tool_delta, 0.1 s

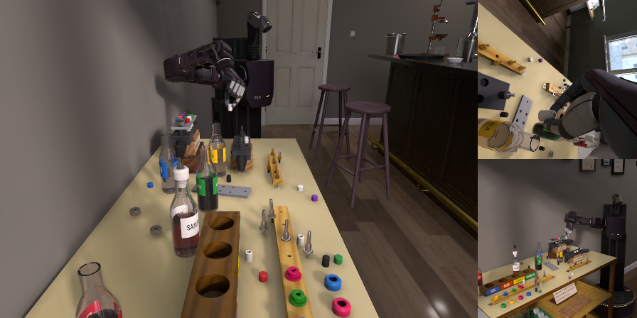R -29 211 1081, -28 87 -40, 82 0 -57, 3, tips 13 28 104, 13 49 105, 6 38 53, -9 35 47, -18 35 43. Base. Camera 1245, 0 35 94, 100 1 0

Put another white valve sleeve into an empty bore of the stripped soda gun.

R542524504497501495497t502514496i502488495m500500500r500500500l500500500
